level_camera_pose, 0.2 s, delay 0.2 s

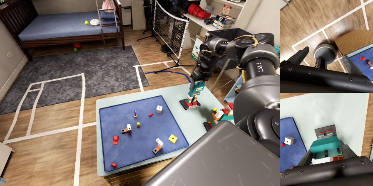R 384 589 636, 0 100 -1, 95 0 31, 80. L -460 479 30, 1 100 0, 46 -1 89, 110. Base. Camera 778, 0 72 70, 100 0 0
R596647409500600499595500531080 L385620257501600500546499589110 B500500500

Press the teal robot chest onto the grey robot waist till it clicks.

R596650409500600500595500531070
